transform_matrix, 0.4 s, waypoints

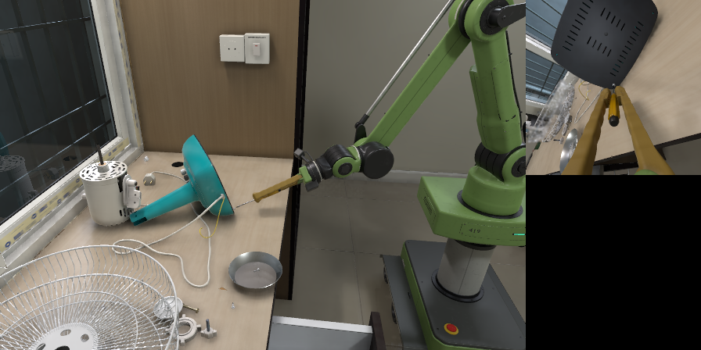R 336 -780 54, 29 -88 -36, -78 0 -63, 8. Camera 1252 -644 606, -88 -12 -46, -13 99 0
matrix: -0.554 -0.779 0.293 0.336 -0.466 -0.002 -0.885 -0.780 0.690 -0.626 -0.362 0.054; gripper: 0.008

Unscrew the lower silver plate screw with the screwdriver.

matrix: -0.942 -0.160 0.294 0.335 -0.332 0.324 -0.886 -0.779 0.047 -0.932 -0.359 0.051; gripper: 0.000
